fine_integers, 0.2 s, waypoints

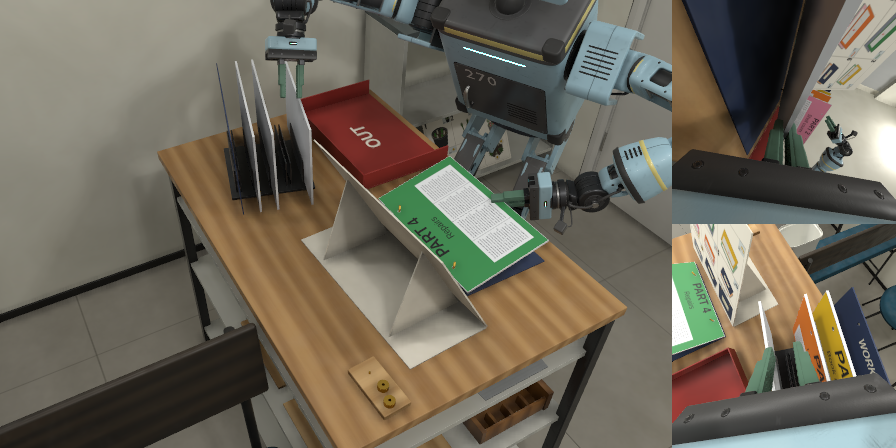R 628 -288 261, 46 34 -82, 75 -64 16, 27. L 464 181 64, 49 -85 -21, 23 -11 97, 5. Base. Camera 1614 572 1020, -60 -45 -66, -60 80 0
62846,-28792,26145,-26021,-12693,-9038,2652,46368,18073,6365,16927,5846,2759,475,0,0,0

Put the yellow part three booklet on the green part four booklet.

63670,-33609,26537,-25643,-12201,-8839,2652,46352,18083,6423,16789,5687,2891,0,-5,1,-1
